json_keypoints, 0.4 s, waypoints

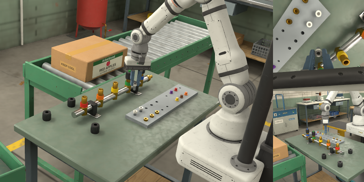R 536 -5 128, 0 0 -100, 62 79 -1, 18. Base. Camera -378 1245 866, 52 -73 -45, -77 -63 12
{"arm": {"points": [536.1, -4.9, 248.1, 524.0, -20.1, 128.2, 547.2, 9.6, 128.0]}, "base": [0.0, 0.0, 0.000]}

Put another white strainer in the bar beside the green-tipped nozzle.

{"arm": {"points": [607.0, 21.8, 280.3, 600.8, 6.9, 160.4, 611.6, 36.9, 160.3]}, "base": [-0.1, 0.0, 0.000]}
